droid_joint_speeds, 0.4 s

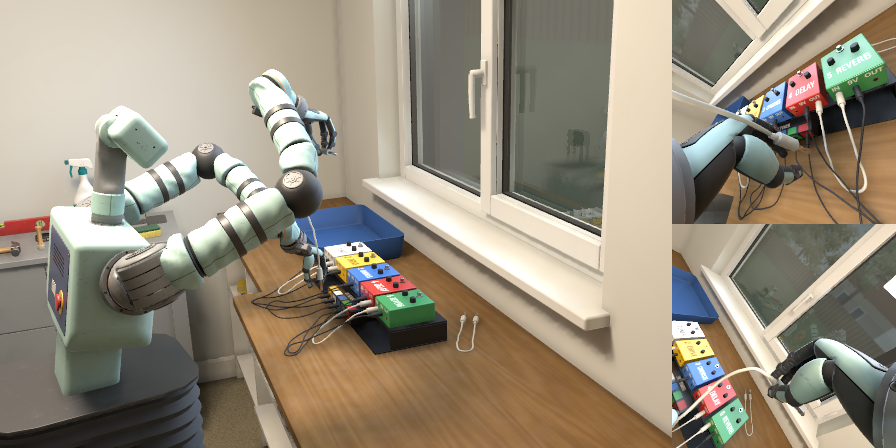R joints 117 39 -45 85 103 -122 96, 564 -14 495, 25 5 -97, 95 16 26, 6, tips 12 28 105, 20 46 106, 4 48 106. L joints 117 38 -103 101 98 -92 144, 550 47 154, 0 -1 -100, -91 -41 1, 20, tips 13 -23 104, 20 -56 106, 6 -56 105. Torso joints 185. Base. Camera -179 -1477 804, 44 85 -29, 88 -48 -5

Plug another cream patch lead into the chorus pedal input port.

[0.01, -0.01, 0.00, 0.00, 0.00, 0.00, 0.00, 1.00, 0.000, 0.000, 0.000, 0.000, 0.000, 0.000, 0.000, 0.000, 0.000, 0.00, 0.01, 0.00, 0.01, 0.00, 0.00, 0.00, 0.75, 0.000, 0.000, 0.000, 0.000, 0.000, 0.000, 0.000, 0.000, 0.000, 0.000, 0.008, -0.134, -0.553]
